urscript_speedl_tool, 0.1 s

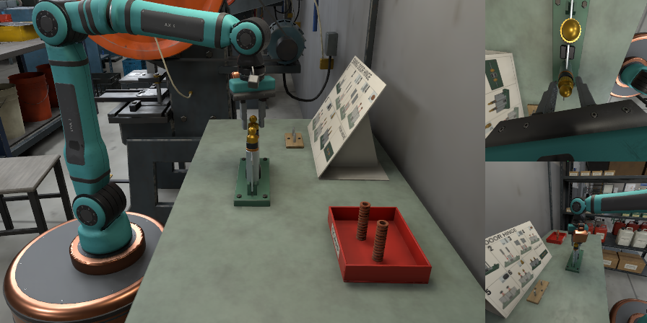R 20 340 973, 1 100 0, -97 1 -25, 36. Camera 498, -1 42 91, 100 2 0

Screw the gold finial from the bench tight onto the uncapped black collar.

speedl(in_tool([0.000, 0.000, 0.000, -0.04, -0.02, -1.90]), a=5)
rq_move(172)
